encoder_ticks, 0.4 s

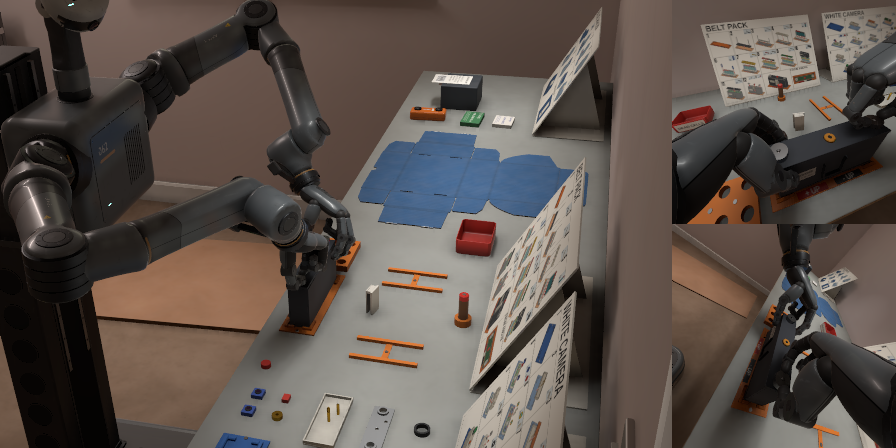R joints 60 72 -58 120 98 -54 -20, 514 -101 937, 0 -1 -100, 24 97 -1, 8, tips 17 29 107, 25 63 109, 6 45 63, -13 42 57. L joints 102 71 -111 117 -124 24 -78, 516 49 918, -1 -50 -86, -100 3 -1, 34, tips 16 -19 123, 26 -70 124, 6 -70 124, -14 -43 56. Torso joints 611. Base. Camera 929 -1412 1789, -23 85 -47, 97 24 -3
2728,2865,1387,3415,3167,1434,1824,8,17,29,107,25,63,109,6,45,63,-13,42,57,3205,2856,791,3383,633,2325,1165,34,16,-19,123,26,-70,124,6,-70,124,-14,-43,56,611,0,0,2048

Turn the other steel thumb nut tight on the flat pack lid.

2689,2907,1334,3551,2736,1451,2473,0,17,33,106,24,55,105,6,45,64,-13,41,57,3203,2854,791,3382,631,2325,1166,19,19,-52,114,25,-55,120,6,-53,117,-13,-43,57,610,0,0,2048
